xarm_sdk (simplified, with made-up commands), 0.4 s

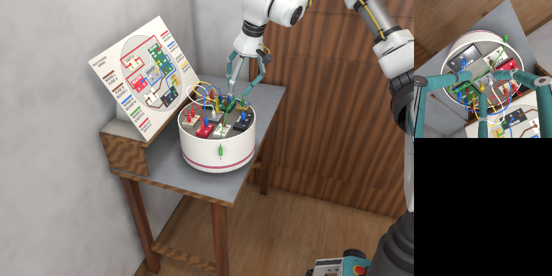R 574 -147 1037, 25 -7 -97, 91 36 21, 42, tips 0 -28 200, 24 13 200, -23 13 200. Base. Camera 339 714 1553, 29 -73 -61, -94 -32 -7
arm.set_servo_cartesian([573.8, -147.0, 1037.1, 167.8, 8.8, 109.4])
arm.set_gripper_position(203)
arm.move_thumb(0.0, -27.7, 199.8)
arm.move_index(23.6, 13.4, 199.7)
arm.move_middle(-23.4, 13.5, 199.9)
base.move(0.0, 0.0, 0.0)

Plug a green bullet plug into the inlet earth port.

arm.set_servo_cartesian([572.9, -24.9, 1011.1, 151.7, 6.9, 64.5])
arm.set_gripper_position(423)
arm.move_thumb(0.0, -49.4, 199.8)
arm.move_index(43.5, 25.2, 199.7)
arm.move_middle(-43.2, 25.3, 199.6)
base.move(-0.1, -0.1, 0.0)
